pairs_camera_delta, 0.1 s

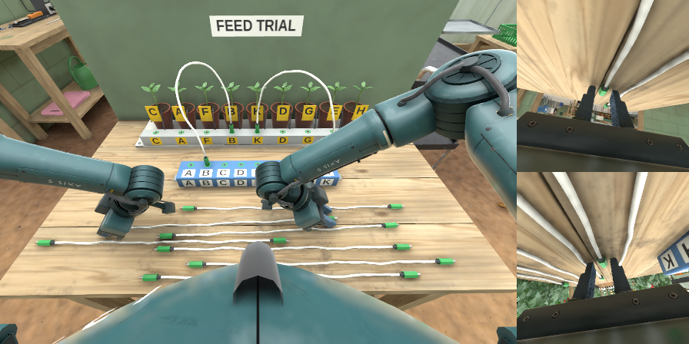R 172 110 525, 70 44 56, -6 -74 67, 26. L -358 128 508, -70 49 51, 4 75 -66, 25. Base. Head 0 48. Camera 481, 0 -67 -74

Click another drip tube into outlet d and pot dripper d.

R: position x=+0 y=+3 z=+3 rotation rx=+0.1 ry=-0.2 rz=-0.1 grip=-26 | L: position x=+1 y=+2 z=+3 rotation rx=+0.0 ry=+0.3 rz=+0.3 grip=-25 | base forward=+0 left=+0 turn_left=+0.0 | head pan=+0.1 tilt=-0.1
